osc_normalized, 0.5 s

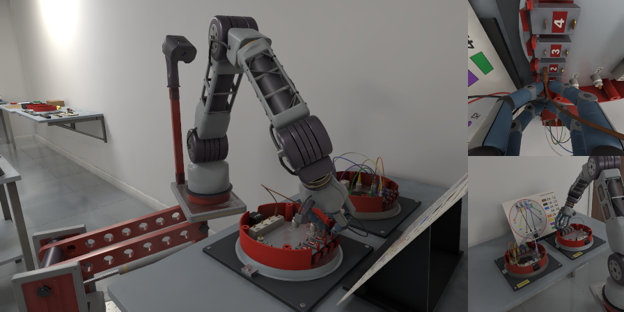R 450 -531 79, 50 23 -83, -42 91 0, 6, tips 18 -10 147, 18 12 147, -18 7 147, -18 -9 147. Base. Camera 23 -1037 414, 34 90 -27, 93 -36 -2

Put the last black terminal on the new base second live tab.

[0.000, 0.000, 0.000, 0.000, 0.000, 0.000, 1.00, 0.000, 0.039, -0.026, 0.000, -0.031, -0.013, 0.000, 0.000, 0.000, 0.000, 0.000, 0.000, 0.000, 0.000, 0.000]
